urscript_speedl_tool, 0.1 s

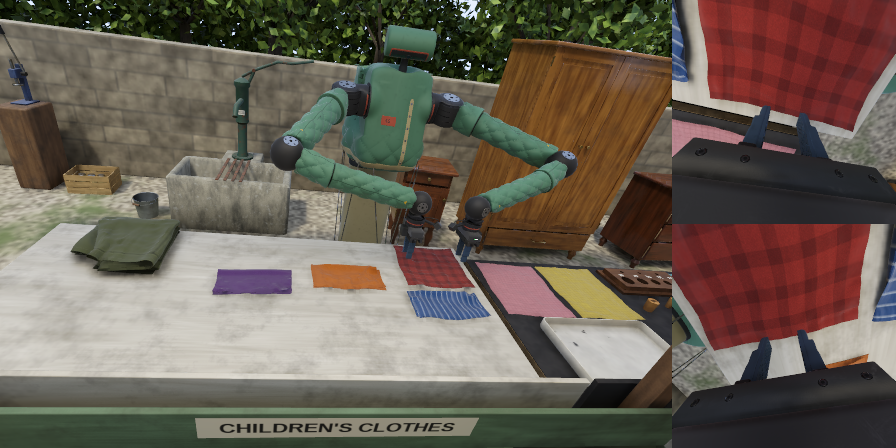R 367 703 1104, 0 100 -5, 7 -5 -100, 38. L 588 703 1120, 0 100 -5, -8 5 100, 38. Base. Camera 1565, 6 48 87, 99 -12 0

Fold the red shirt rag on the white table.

speedl(in_tool([0.001, -0.008, 0.010, 0.08, 0.05, 0.03]), a=5) # right
rq_move(160) # right
speedl(in_tool([0.005, 0.001, 0.015, -0.08, -0.05, 0.09]), a=5) # left
rq_move(160) # left
set_base([0.000, 0.000, 0.00])
